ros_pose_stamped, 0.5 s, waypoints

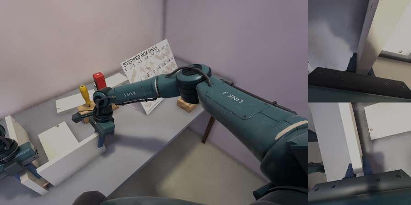R 493 55 69, -14 34 -93, 93 37 0, 18. L 439 280 61, -20 -9 -97, 37 -93 1, 18. Base. Head -22 42. Camera 107 -31 580, 69 -28 -67, -37 -93 0
right_pose: {position: {x: 0.4933, y: 0.0549, z: 0.0693}, orientation: {x: -0.550, y: -0.814, z: -0.106, w: 0.155}}
right_gripper: {position: 0.0178}
left_pose: {position: {x: 0.4393, y: 0.2797, z: 0.0614}, orientation: {x: 0.976, y: 0.188, z: -0.110, w: 0.025}}
left_gripper: {position: 0.0179}
base: {forward: 0.0000, left: 0.0000, turn_left: 0.000}
head: {pan: -0.382, tilt: 0.733}

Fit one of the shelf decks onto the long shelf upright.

right_pose: {position: {x: 0.4904, y: 0.0616, z: 0.0693}, orientation: {x: -0.549, y: -0.814, z: -0.107, w: 0.154}}
right_gripper: {position: 0.0000}
left_pose: {position: {x: 0.4391, y: 0.2801, z: 0.0614}, orientation: {x: 0.976, y: 0.187, z: -0.106, w: 0.026}}
left_gripper: {position: 0.0000}
